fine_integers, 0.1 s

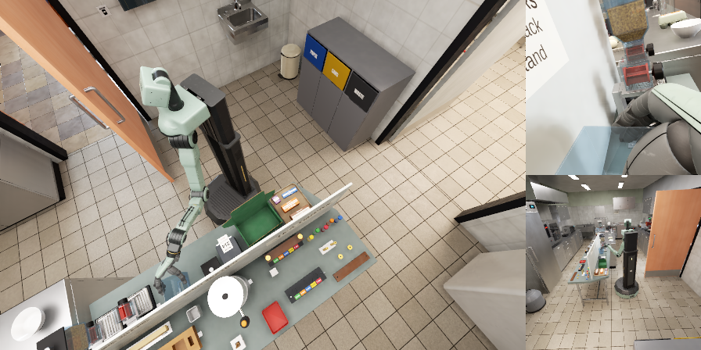R 635 399 167, 33 69 -64, 90 -43 0, 95, tips 20 0 149, 27 114 150, 5 115 150, -16 114 145. Base. Camera 260 739 1353, -29 -31 -91, -66 75 -4
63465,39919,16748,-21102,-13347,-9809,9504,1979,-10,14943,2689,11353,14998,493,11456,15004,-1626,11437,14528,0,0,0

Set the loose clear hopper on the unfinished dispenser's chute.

65090,38209,20534,-20875,-13590,-9701,8031,2005,2331,15047,2689,9474,15107,505,10813,15000,-1605,10909,14608,1,0,-2
